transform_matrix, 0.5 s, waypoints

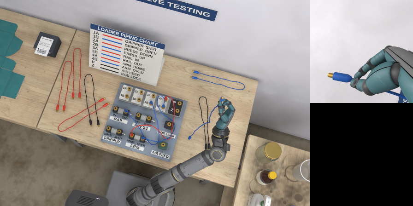R 468 -202 725, 34 61 72, 87 -49 0, 0, tips 14 34 104, 14 48 105, 5 37 56. Base. Camera 31 -60 1957, 28 7 -96, 29 -96 2
matrix: -0.352 0.871 0.343 0.468 -0.624 -0.492 0.607 -0.202 0.697 0.000 0.717 0.725; gripper: 0.000; thumb: 0.014 0.034 0.104; index: 0.014 0.048 0.105; middle: 0.005 0.037 0.056
base: 0.000 0.000 0.000

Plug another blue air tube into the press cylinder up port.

matrix: -0.219 0.931 0.291 0.414 -0.559 -0.364 0.745 -0.206 0.800 0.000 0.600 0.687; thumb: 0.013 0.038 0.103; index: 0.014 0.044 0.104
